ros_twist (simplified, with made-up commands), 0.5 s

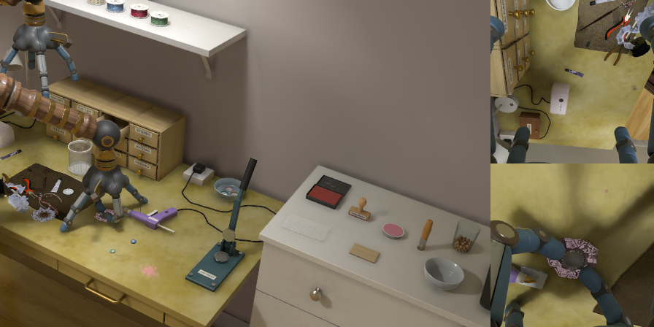R 630 -50 4, 1 0 -100, -24 97 0, 31, tips 0 -25 163, 135 0 166, 0 26 163, -133 0 168. L 512 288 307, 0 0 -100, 0 -100 0, 195, tips 0 110 179, 110 0 179, 0 -110 179, -110 0 179. Camera 218 -1540 1184, 43 73 -53, 89 -43 12

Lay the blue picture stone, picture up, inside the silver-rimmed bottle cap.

right_twist: {linear: {x: 0.005, y: -0.015, z: 0.065}, angular: {x: 0.00, y: 0.00, z: 0.00}}
right_gripper: {position: 0.025}
right_thumb: {thumb_x: 0.000, thumb_y: 0.007, thumb_z: 0.000}
right_index: {index_x: 0.024, index_y: 0.000, index_z: -0.019}
right_middle: {middle_x: 0.000, middle_y: -0.007, middle_z: 0.000}
right_ring: {ring_x: -0.023, ring_y: 0.000, ring_z: -0.019}
left_twist: {linear: {x: 0.000, y: 0.000, z: 0.000}, angular: {x: 0.00, y: 0.00, z: 0.00}}
left_gripper: {position: 0.195}
left_thumb: {thumb_x: 0.000, thumb_y: 0.000, thumb_z: 0.000}
left_index: {index_x: 0.000, index_y: 0.000, index_z: 0.000}
left_middle: {middle_x: 0.000, middle_y: 0.000, middle_z: 0.000}
left_ring: {ring_x: 0.000, ring_y: 0.000, ring_z: 0.000}
